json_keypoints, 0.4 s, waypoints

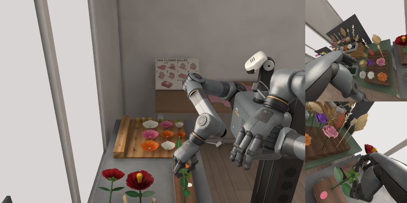R 445 279 225, 1 -1 -100, 92 40 0, 11, tips 17 28 107, 26 68 109, 6 44 69, -13 41 61. L 299 478 472, 1 0 -100, -82 -58 -1, 96, tips 17 13 122, 29 -106 123, 6 -107 125, -18 -107 121. Base. Camera 594 1067 910, -3 -91 -42, -100 4 -1
{"right": {"points": [444.5, 280.0, 344.6, 430.9, 273.1, 224.5, 459.7, 285.6, 224.7], "thumb": [17.1, 27.8, 107.4], "index": [25.8, 67.5, 108.8], "middle": [5.6, 43.8, 68.9], "ring": [-13.3, 41.4, 60.8]}, "left": {"points": [298.8, 478.0, 591.7, 252.0, 445.0, 471.3, 346.9, 511.8, 472.0], "thumb": [16.9, 12.6, 122.0], "index": [29.1, -106.0, 123.5], "middle": [5.6, -106.9, 124.6], "ring": [-18.0, -107.0, 121.0]}, "base": [0.0, 0.0, 0.000]}

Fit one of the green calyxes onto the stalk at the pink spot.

{"right": {"points": [444.9, 278.3, 340.6, 431.4, 271.4, 220.6, 459.0, 283.4, 220.6], "thumb": [16.6, 29.5, 106.5], "index": [26.1, 66.8, 108.0], "middle": [5.6, 43.8, 69.4], "ring": [-13.2, 41.4, 60.8]}, "left": {"points": [299.5, 477.4, 591.8, 251.9, 445.0, 471.6, 347.1, 511.2, 472.0]}}
